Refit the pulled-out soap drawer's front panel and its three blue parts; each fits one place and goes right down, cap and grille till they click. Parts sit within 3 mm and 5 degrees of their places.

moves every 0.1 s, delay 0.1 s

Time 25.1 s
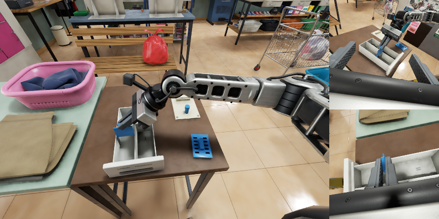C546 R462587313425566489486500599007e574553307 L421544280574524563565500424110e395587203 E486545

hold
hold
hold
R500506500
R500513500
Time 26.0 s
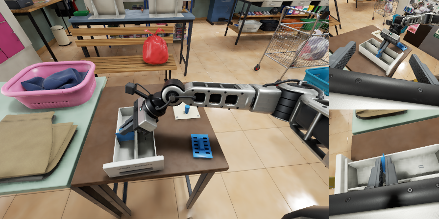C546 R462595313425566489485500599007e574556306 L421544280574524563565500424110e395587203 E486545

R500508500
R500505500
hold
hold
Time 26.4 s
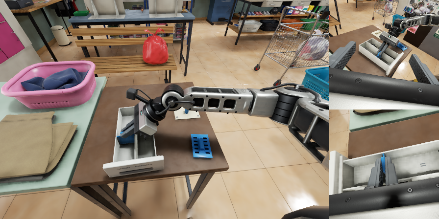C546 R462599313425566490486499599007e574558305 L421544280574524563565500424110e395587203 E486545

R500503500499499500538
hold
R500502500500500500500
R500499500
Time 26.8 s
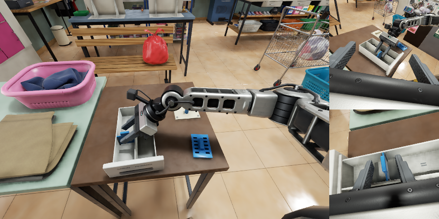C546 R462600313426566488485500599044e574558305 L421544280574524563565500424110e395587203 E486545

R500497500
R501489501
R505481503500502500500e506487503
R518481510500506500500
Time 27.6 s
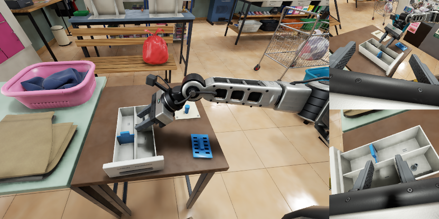C546 R475591320425566500499500600045e586552302 L421544280574524563565500424110e395587203 E486545

R549504528499515499500
R549504527499515500500
R549503527500515500500
R549503527500515499500e524487478
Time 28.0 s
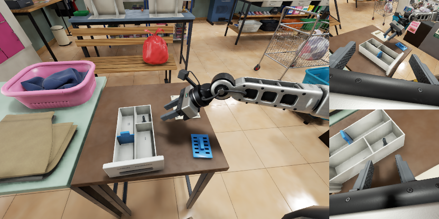C546 R500593334427566519525501597045e601549292 L421544280574524563565500424110e395587203 E486545

R547504527500515499500e520488480
R543503524500513500500e515491483
R537503521500511500500e512492486
R529502516500509499500
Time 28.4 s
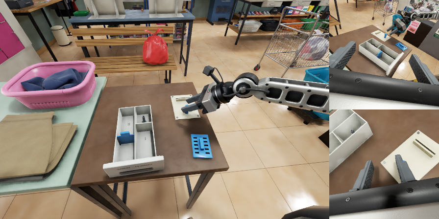C545 R521596351433567533544500590045e612545289 L423545285574524563565500424110e398589208 E486545

R520502511500507499500
R510501506
hold
hold
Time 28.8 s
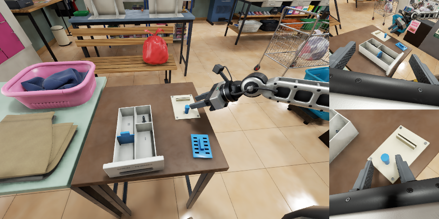C545 R528596355436567538551500586045e615543286 L423545285574524563565500424110e398589208 E486545

hold
R495506502
R490513505
R488517507
R488516508
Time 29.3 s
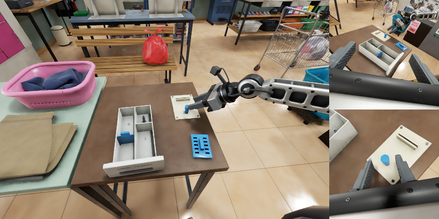C545 R526599356436567538551500586045e613545288 L423545285574524563565500424110e398589209 E486545

R489514506
R492510504
R496505502
hold
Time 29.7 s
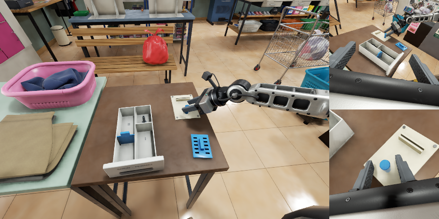C545 R522605359436567538551500586045e609549292 L423545285574524563565500424110e398589208 E486545

hold
hold
R500500500500500500460
R500500500500500500460
R500500500500500500470
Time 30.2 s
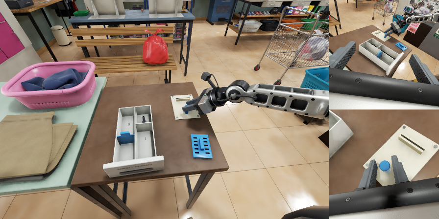C545 R521606359436567538551500586020e609549292 L423545285574524563565500424110e398589208 E486545

hold
R500496500
R500490500
R501482501
R501474501
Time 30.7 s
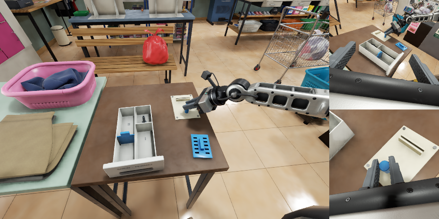C545 R521604359436567538551500586020e609549292 L423545285574524563565500424110e398589208 E486545

R500472500
R499474499
R500481500
R500492500
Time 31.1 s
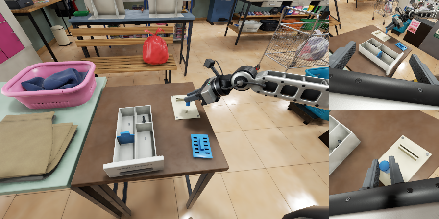C545 R521592359436567538551500586020e611545292 L423545285574524563565500424110e398589208 E486545

hold
hold
hold
R492500498500497500500
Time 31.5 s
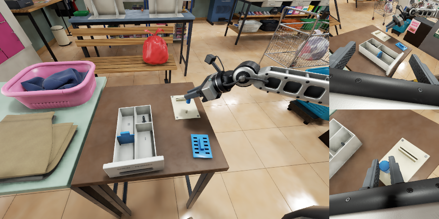C545 R521590359436567538551500586020e611545291 L423545285574524563565500424110e398589208 E486545

R483500495500493500500
R475499492500489500500
R469500490500487500500
R464500489500485500500e480506519
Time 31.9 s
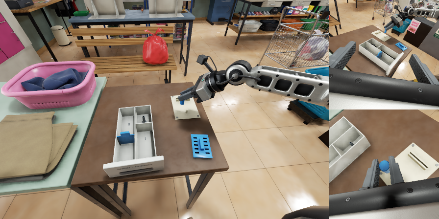C545 R513590356432567530540500592020e608546295 L423545285574524563565500424110e398589208 E486545

R461500487500483500500e478505520
R460499486500482501500
R460500487500482500500
R461500487500483500500
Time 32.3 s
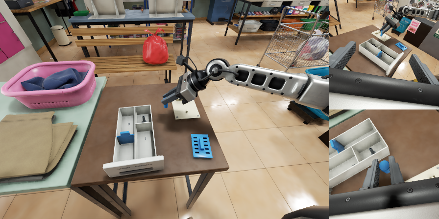C546 R494589345427567512516500599020e596548297 L421544280574524563565500424110e395587203 E486545

R462500487500484500500
R467500489500486500500
R473501491500488500500
R481504494501491500500
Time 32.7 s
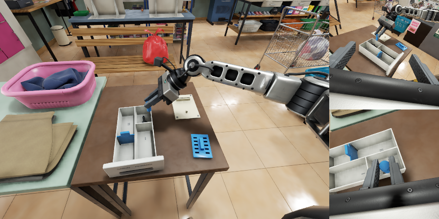C546 R480589340426567496495500600020e582551304 L421544280574524563565500424110e395587203 E486545

R488506496500495501500
R495504498500498500500
hold
R500500500500500500500
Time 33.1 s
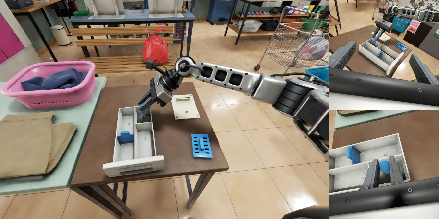C546 R474590338427567489485500599020e576553306 L421544280574524563565500424110e395587203 E486545

hold
hold
R500502500
R500506500
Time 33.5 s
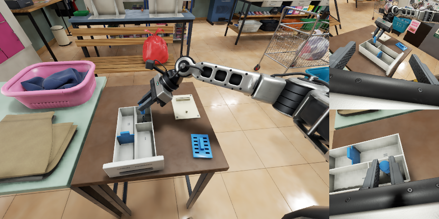C546 R474591338426567489485500599020e576553306 L421544280574524563565500424110e395587203 E486545

R500509500
R500510500
R500509499
R500507499
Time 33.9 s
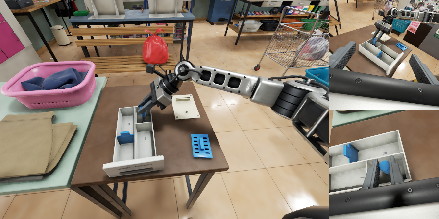C546 R474594338426567489485500599020e576554306 L421544280574524563565500424110e395587203 E486545

R500508500
R500510500
R500512500
R500514500
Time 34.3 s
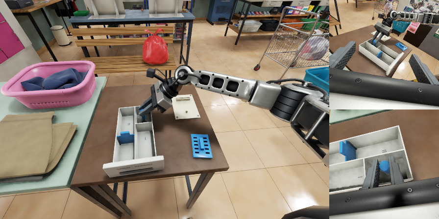C546 R474598338426567489485500599020e575556306 L421544280574524563565500424110e395587203 E486545

R500513500
R500510500
R500508500
R500507500
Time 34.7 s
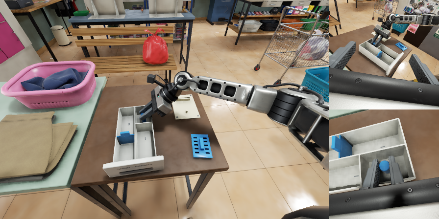C546 R474603338426567489485500599020e575559305 L421544280574524563565500424110e395587203 E486545

R501507500
R501509500
R500509500
R500508500
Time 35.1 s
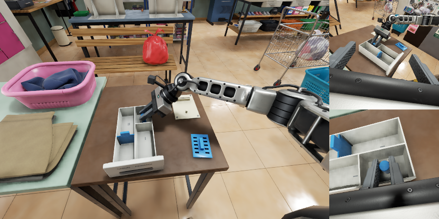C545 R475605344426566489485500599020e576561311 L423545285574524563565500424110e398589209 E486545

R501505500
R501502500
R501499500
R500496500
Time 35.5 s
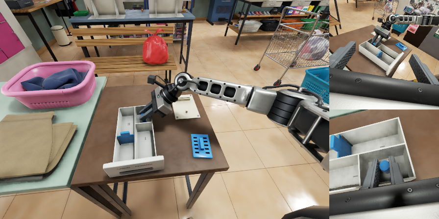C546 R474604338426566489485500599020e575559305 L421544280574524563565500424110e395587203 E486545

R500496500
hold
hold
R500500500
R500502500
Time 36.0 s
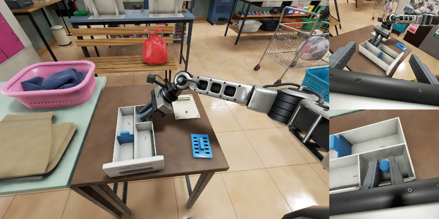C546 R474603338427567490485499599020e575559305 L421544280574524563565500424110e395587203 E486545

hold
hold
hold
R500500499500500500515
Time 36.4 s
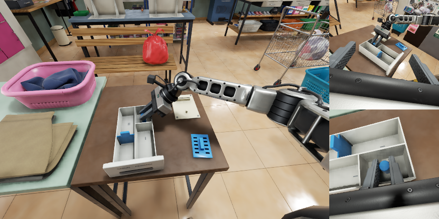C546 R474604338426567489485500599020e574559305 L421544280574524563565500424110e395587203 E486545

R500500499500500500508
hold
hold
R501495501
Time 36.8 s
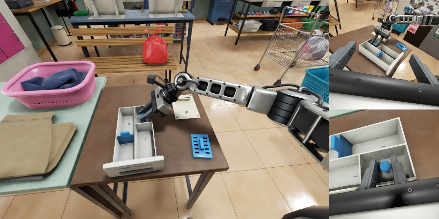C546 R474604338426567489485500599028e575559305 L421544280574524563565500424110e395587203 E486545

R501484500
R508478496
R521478490500502500500
R534485485500503499500
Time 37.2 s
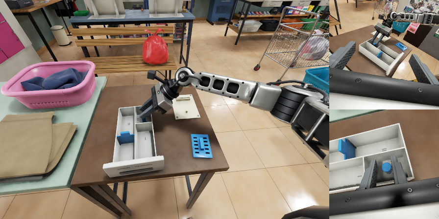C546 R475599338426567489485500599028e577556305 L421544280574524563565500424110e395587203 E486545

R543495481500504499500e544488479
R548503479500504499500e545489473
R549506478499504499500e544489468
R549507477499504500500
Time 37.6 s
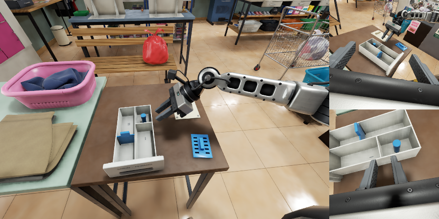C545 R495596335427568494491500600028e597552302 L423545285574524563565500424110e398588208 E486545

R549506478500504500500
R548506478500504499500
R548506478500504499500
R545506480500503499500
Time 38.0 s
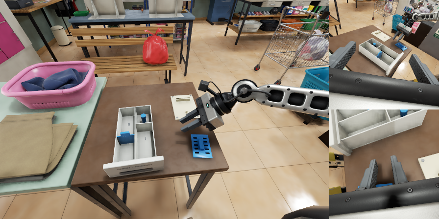C545 R517599326427568499498500600028e615546286 L423545285574524563565500424110e398589208 E486545

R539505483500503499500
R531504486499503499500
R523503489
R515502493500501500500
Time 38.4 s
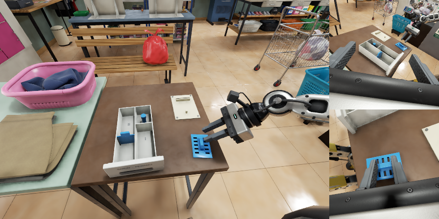C545 R533601318428569502503500600028e623536271 L423545285574524563565500424110e398589208 E486545

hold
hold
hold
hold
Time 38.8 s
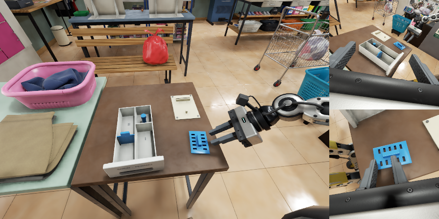C545 R538601316428569503504500600028e624533268 L423545285574524563565500424110e398589208 E486545

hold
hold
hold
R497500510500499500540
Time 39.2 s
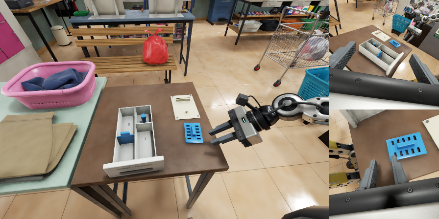C545 R538601316428569503504500600028e624533268 L423545285574524563565500424110e398589208 E486545

R493500520
R488503528
R485506531
R481514522
